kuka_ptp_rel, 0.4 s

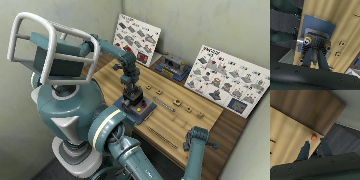R joints 112 107 -125 122 -103 82 65, 274 -456 82, 0 0 -100, -73 -69 0, 35. L joints 89 13 -83 109 -88 97 -170, 346 -19 199, 0 0 -100, 100 7 0, 19. Torso joints 359. Base. Camera -92 -494 947, 45 46 -77, 66 -75 -7

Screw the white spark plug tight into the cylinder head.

L: PTP_REL {A1 0.10, A2 0.06, A3 -0.09, A4 0.02, A5 0.07, A6 -0.14, A7 17.41}
L: GRIP(34.4)
